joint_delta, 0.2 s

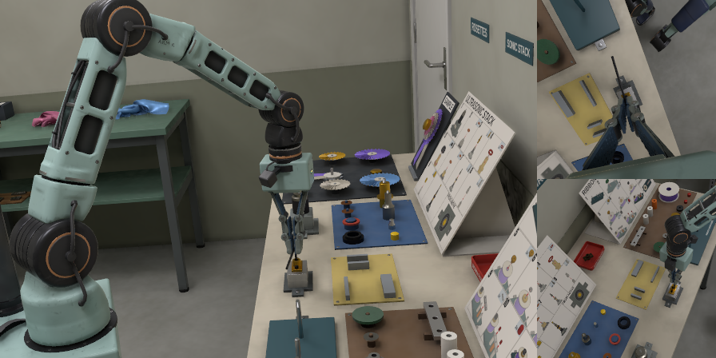R joints -26 23 -7 106 4 52 -45, 468 159 92, 0 0 -100, -89 46 0, 3. Torso joints 274. Base. Camera 131 -1048 646, 23 92 -31, 96 -27 -10

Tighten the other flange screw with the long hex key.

R525511541482481505244497
